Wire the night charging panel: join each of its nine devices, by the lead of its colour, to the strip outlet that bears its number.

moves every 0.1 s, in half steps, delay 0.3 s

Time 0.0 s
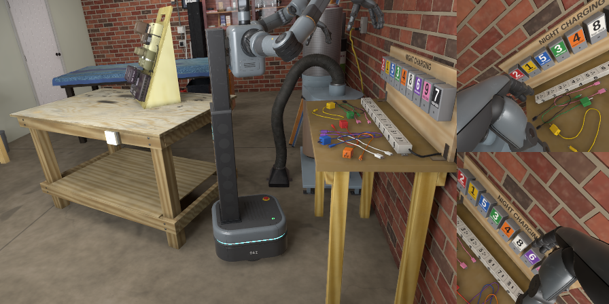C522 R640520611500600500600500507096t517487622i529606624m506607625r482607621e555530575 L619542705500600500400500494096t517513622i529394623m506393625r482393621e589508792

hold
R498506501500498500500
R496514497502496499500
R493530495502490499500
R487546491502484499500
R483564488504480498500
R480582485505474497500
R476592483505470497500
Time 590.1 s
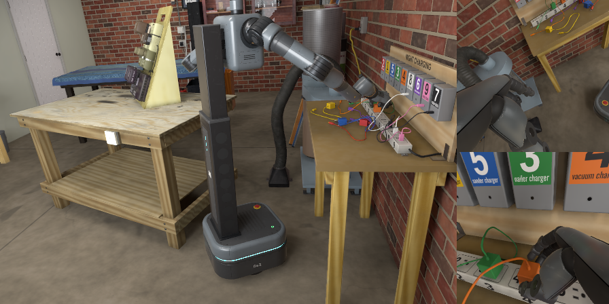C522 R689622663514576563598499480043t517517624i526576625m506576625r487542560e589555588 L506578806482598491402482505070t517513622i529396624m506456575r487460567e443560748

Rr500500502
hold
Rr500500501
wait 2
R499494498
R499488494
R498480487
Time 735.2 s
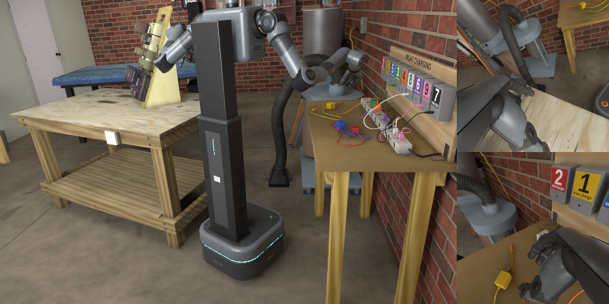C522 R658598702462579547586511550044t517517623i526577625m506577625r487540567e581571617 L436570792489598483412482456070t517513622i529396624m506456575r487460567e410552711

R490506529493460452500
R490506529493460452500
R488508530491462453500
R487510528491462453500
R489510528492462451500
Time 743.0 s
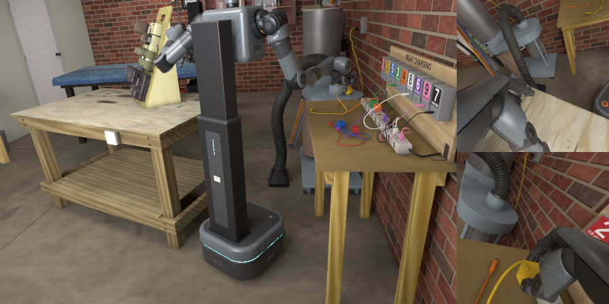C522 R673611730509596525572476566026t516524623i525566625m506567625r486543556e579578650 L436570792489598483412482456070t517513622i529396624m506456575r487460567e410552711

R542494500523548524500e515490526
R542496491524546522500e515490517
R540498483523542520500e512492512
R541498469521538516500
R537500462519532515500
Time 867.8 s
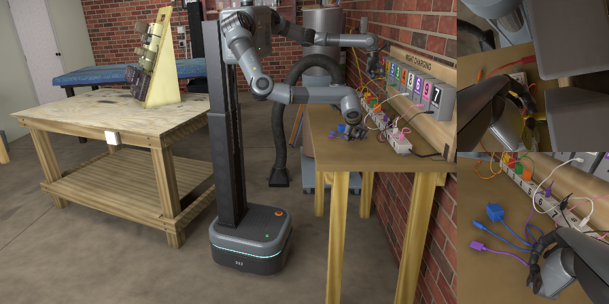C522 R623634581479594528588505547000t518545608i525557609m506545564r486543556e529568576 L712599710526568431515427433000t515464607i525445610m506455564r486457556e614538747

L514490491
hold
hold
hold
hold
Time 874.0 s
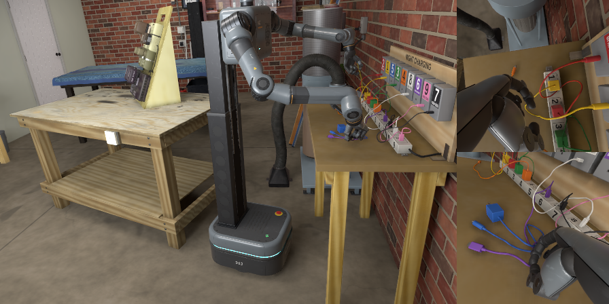C522 R623634581479594528588505547000t518545608i525557609m506545564r486543556e530568576 L681588718531566432514426435012t517473608i526434609m506456575r487459566e591524777

R503500501 L492498502
hold
hold
hold
Lt500501501i500499502m500500501
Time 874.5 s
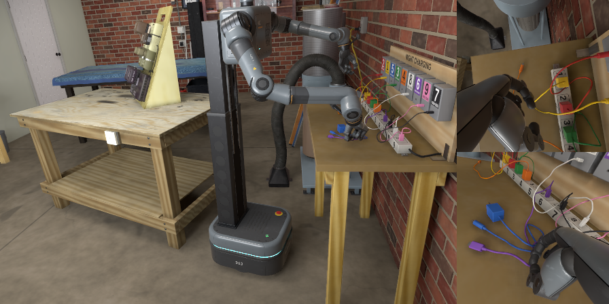C522 R623634581479594528588505547000t518545608i525557609m506545564r486543556e530568576 L675587718531566432514426435012t517473608i526434609m506456575r487459566e587519780

Lt500506508i501491510m500499511
Lt499520515i502476516m500486534
Lt500530514i503468512m500455546
Lt500533506i502473504m500442537
Lm500451517
Li501492498m500473502
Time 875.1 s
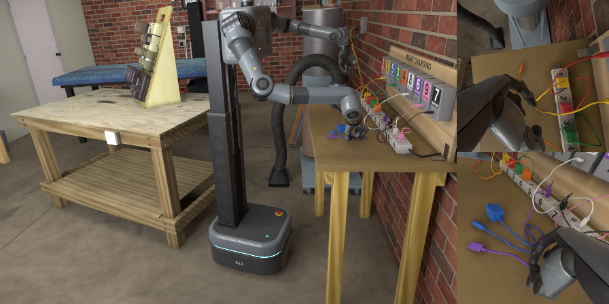C522 R623634581479594528588505547000t518545608i525557609m506545564r486543556e530568576 L675587718531566431514426435034t517485619i527417623m506452598r487459566e587519780

hold
Li500497500
hold
L498500496499502498500t500488502i499511502m500506500
L494500492500508496500t500482502i498517502m500512500
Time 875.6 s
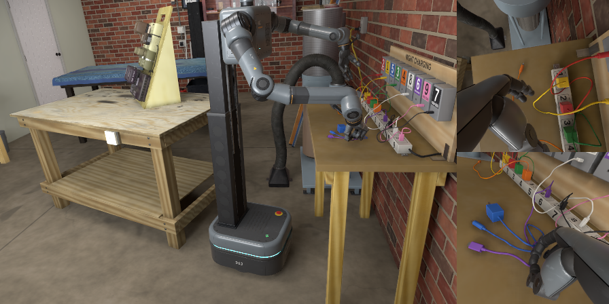C522 R623634581479594528588505547000t518545608i525557609m506545564r486543556e530568576 L675587718531566431514426435096t517513622i529394623m506394625r487459566e587519780

L488502484501516493500t500483501m500512500
L481504474501524488500t500488500i499511500m500512500
L473508462501532484500t500489500i499510500m500512500
L466508452501542479500t500490500i499510500m500512500
L460510444503550474500t500492500i499509500m500512500e489496505
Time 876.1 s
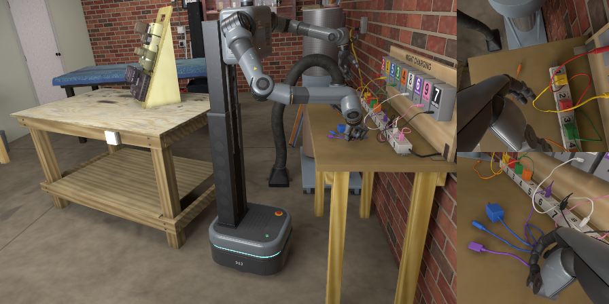C522 R623634581479594528588505547000t518545608i525557609m506545564r486543556e530568576 L673588715527565429506425434072t517496624i528410625m506405624r487459566e586519780

L458510440504552471500t500493500i500501500m500501500e489498505
L456512437506552471500t501476495i499509498m500508498r500500498e491504504
L456510437508552470500t500499500i500502500m500503500r500500501e494514501
L456510437509550469500t501488498i499510499m500511499r500500499e493526499
L456510437511548468500t499512502i500498501m500500501r500500501e495530498
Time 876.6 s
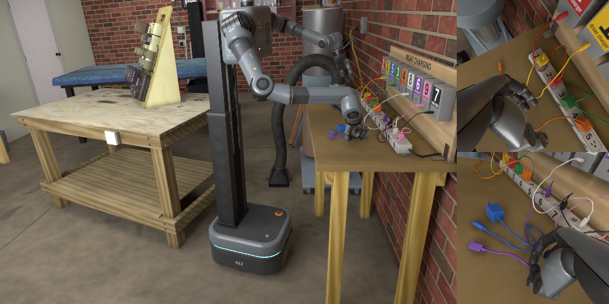C522 R623634581479594528588505547000t518545608i525557609m506545564r486543556e530568576 L663590702512563423466430437047t517484624i526421625m506419625r487459566e583519782

L453510436512548465500
L453510436514548464500
L454512433513544467500i500498500
L459516433512538470500
L459520433512532474500
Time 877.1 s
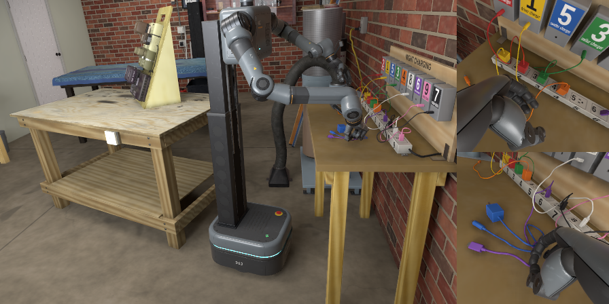C522 R623634581479594528588505547000t518545608i525557609m506545564r486543556e530568576 L651593685496569428422453458038t517479623i526425625m506424624r487459566e582526781

L461526432511526477500e508562467
L462530430508522480500e509564460
L463534429508518485500e507568454
L465536428507514488500e506566448
L465536428507512488500e504562445
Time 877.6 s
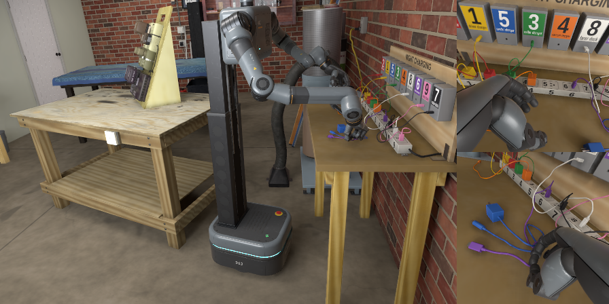C522 R623634581479594528588505547000t518545608i525557609m506545564r486543556e530568576 L638599666495580440402483486044t516484624i526423625m506423625r487459566e583545773

L466536430506512486500e502556444
L466538430507514488500e502552444
L469538435506512488500e501544446
L472536442505510491500
L477534453504508494500
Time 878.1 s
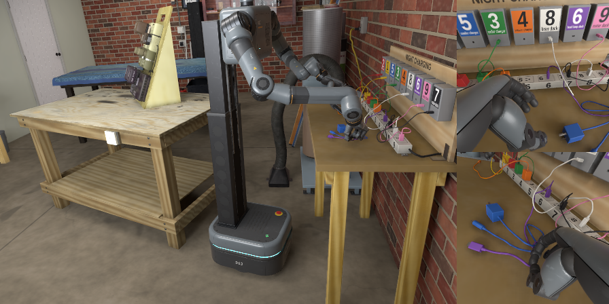C522 R623634581479594528588505547000t518545608i525557609m506545564r486543556e530568576 L630607648498584446400495497044t516484624i526423625m506423625r487459566e584559761

L483530466502504495500
L490524478501502497500
L496516487
L499508494
hold
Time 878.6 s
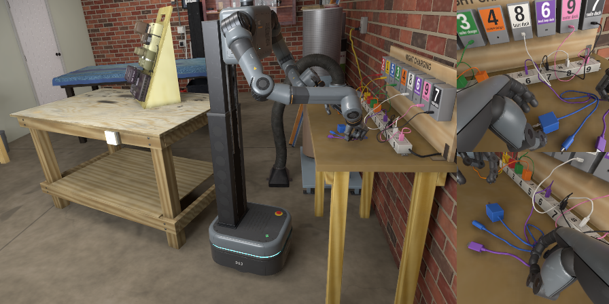C522 R623634581479594528588505547000t518545608i525557609m506545564r486543556e530568576 L623617634500587450400503505044t516484624i526423625m506423625r487459566e583569748

hold
hold
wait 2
L498500501
hold
hold
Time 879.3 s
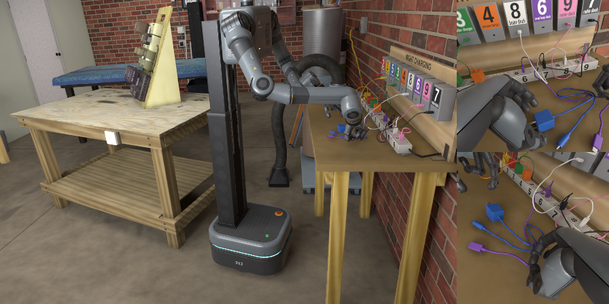C522 R623634581479594528588505547000t518545608i525557609m506545564r486543556e530568576 L623619632500587450400503506044t516484624i526423625m506423625r487459566e583570746

hold
L505506496
L510512489
L517520481
L523528473500498500500e511510468
L522532476e509510469
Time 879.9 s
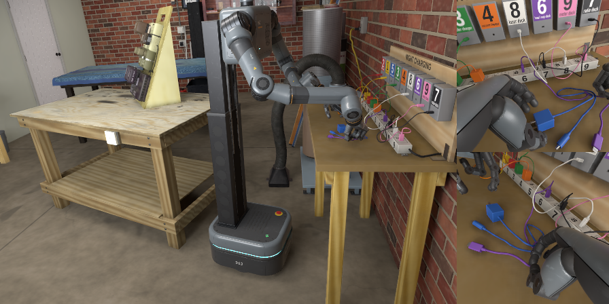C522 R623634581479594528588505547000t518545608i525557609m506545564r486543556e530568576 L624621631500587450400504506044t516484624i526423625m506423625r487459566e583570745

L514532482499498498500e503508474
L507532492
L502532499
L499526503
L500516500
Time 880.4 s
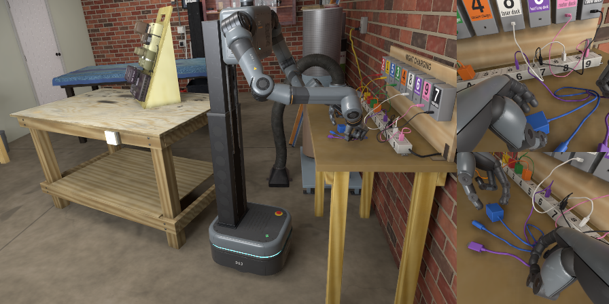C522 R623634581479594528588505547000t518545608i525557609m506545564r486543556e530568576 L628629626501586450400504504044t516484624i526423625m506423625r487459566e585573738

hold
L500502500
hold
hold
Lt501494500i499506500m500505500
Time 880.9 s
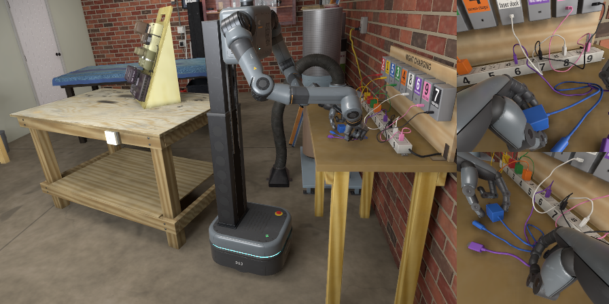C522 R623634581479594528588505547000t518545608i525557609m506545564r486543556e530568576 L628633626501586450400504504044t516484624i526423625m506423625r487459566e583574737

hold
Lt500494500i499506500m500505500
Lt500495500i499506500m500505500
Lt500496500i499506500m500505500
Lt500496500i499506500m500505500
Lt500501500i500501499m500505500
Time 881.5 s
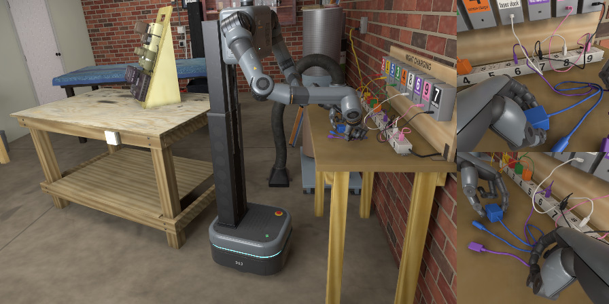C522 R623634581479594528588505547000t518545608i525557609m506545564r486543556e530568576 L628633626501586450400504504034t517478624i526429625m506427625r487459566e583574737

Lt501493498i500505498m500502499
Lt502480495i499511497m500507497r500500498
Lt503468490i499516496m500511495r500500497
Lt503467488i499518495m500514494
Lt504467488r500500497
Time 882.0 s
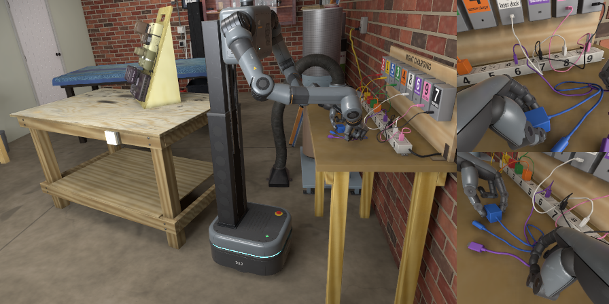C522 R623634581479594528588505547000t518545608i525557609m506545564r486543556e530568576 L628633626501586450400504504028t517477624i525433625m506433625r487459566e583574737

Li498519494m500515494r500500497
hold
Lr500500497
hold
hold
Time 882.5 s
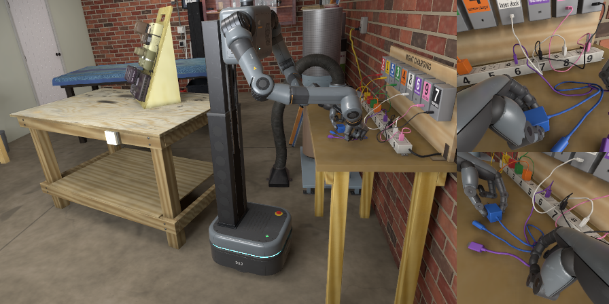C522 R623634581479594528588505547000t518545608i525557609m506545564r486543556e530568576 L628633626501586450400504504025t516475623i525433625m506433624r487459562e583574737

Lr500499497
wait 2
L500494500
L501488502t505468488r500499499
L501478506
L501468511500502500500
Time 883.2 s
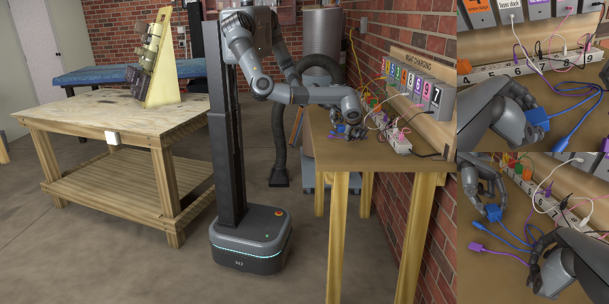C522 R623634581479594528588505547000t518545608i525557609m506545564r486543556e530568576 L628633626501586450400504504025t516475623i525433625m506433624r487458557e583574737

L502460519
L503454525501504502500e517478534
L504452531e519472540
L507452537500502500500
L508454540500502500500
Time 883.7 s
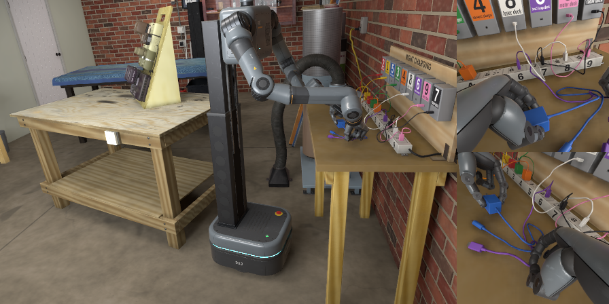C522 R623634581479594528588505547000t518545608i525557609m506545564r486543556e530568576 L629626628501586450400504505025t516475623i525433625m506433624r486457556e584572741

L507454541500504500500
L505454542
L505454542500504500500
L507456541e510456544
L508458539500502500500
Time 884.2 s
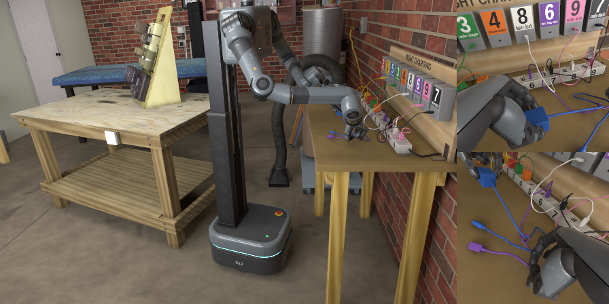C522 R623634581479594528588505547000t518545608i525557609m506545564r486543556e530568576 L630612639499587450400504509025t516475623i525433625m506433624r486457556e587562755

L507464532500502500500
L504472527
L502480519500502500500
L501488511
L501494506
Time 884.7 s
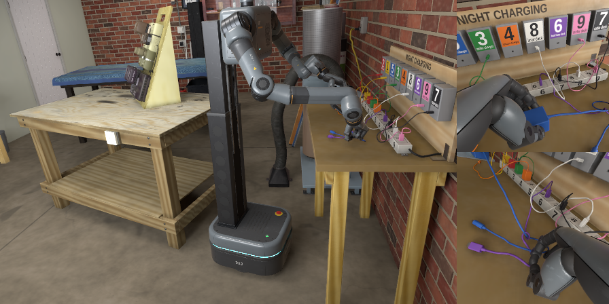C522 R623634581479594528588505547000t518545608i525557609m506545564r486543556e530568576 L632602649498587450401504511025t516475623i525433625m506433624r486457556e589553764

L501498502
hold
hold
hold
hold
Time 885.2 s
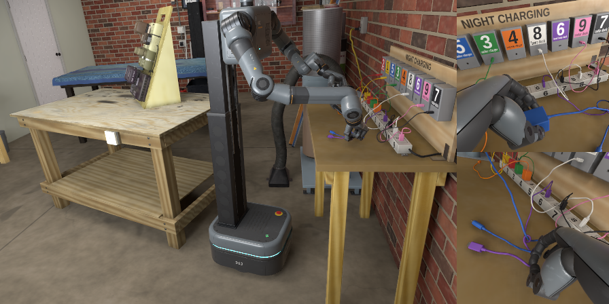C522 R623634581479594528588505547000t518545608i525557609m506545564r486543556e530568576 L632599652497587450401504512025t516475623i525433625m506433624r486457556e588550767

L501498506
L501496515500498500500
L501496530500496500500
L501494544500494500500
L502492559500492500500e480456536
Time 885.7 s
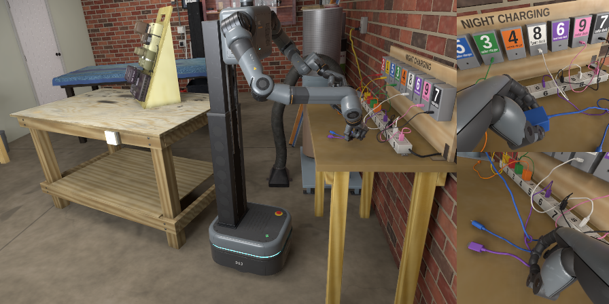C522 R623634581479594528588505547000t518545608i525557609m506545564r486543556e530568576 L632599652497587450401504512025t516475623i525433625m506433624r486457556e588549767

L503490570500490500500e475442545
L503488576500490500500e473434544
L504488578500490500500e469430542
L505490580500490500500e469424537
L505488580499488498500e469418533
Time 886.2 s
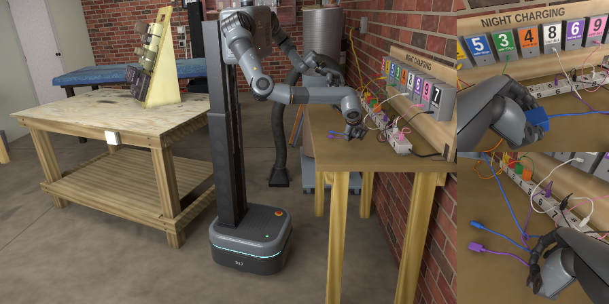C522 R623634581479594528588505547000t518545608i525557609m506545564r486543556e530568576 L633597667501587450400504504025t516475623i525433625m506433624r486457556e582536778

L504488578502488499500
R499500498 L503488576502490499500
L503490574500490500500
L504492572500490500500
L502492564500492500500t506468488
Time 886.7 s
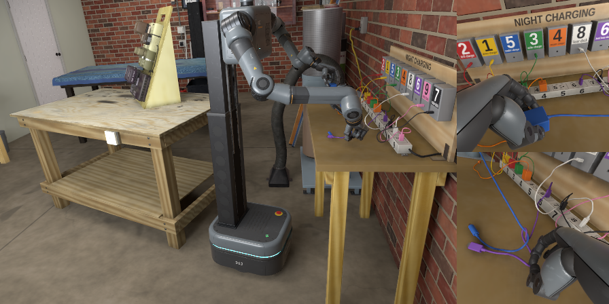C522 R623634581479594528588505547000t518545608i525557609m506545564r486543556e530568576 L634595687506587450400504495025t516475623i525433625m506433624r486457556e575518785

L501494553500492500500
L502496537
L502496521
L502498508500498500500
L501500502
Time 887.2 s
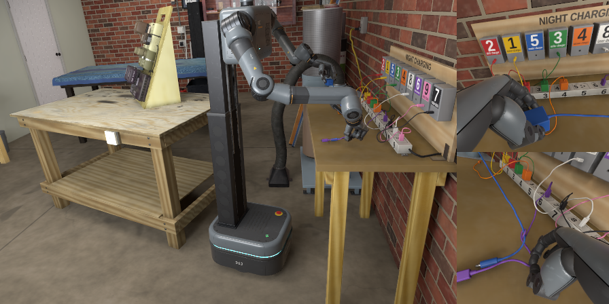C522 R623634581479594528588505547000t518545608i525557609m506545564r486543556e530568576 L635592704510587451401504487025t517475624i525433625m506433624r486457556e563508789

hold
hold
hold
L499500503500498500500
L500502509500494500500
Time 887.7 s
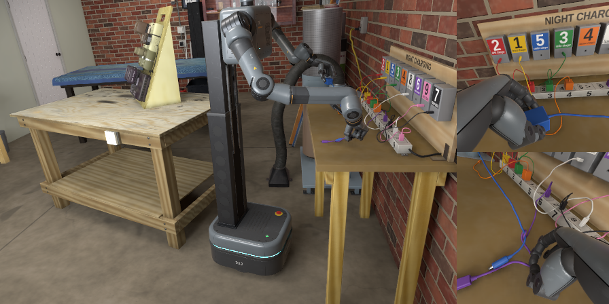C522 R623634581479594528588505547000t518545608i525557609m506545564r486543556e530568576 L636592707511587451401504485025t517475624i525433625m506433624r486457556e560508789

L501504515500488500500
L500508522500484500500
L501510530500478500500
L502512537500474500500
L502512541502472499500e463530502
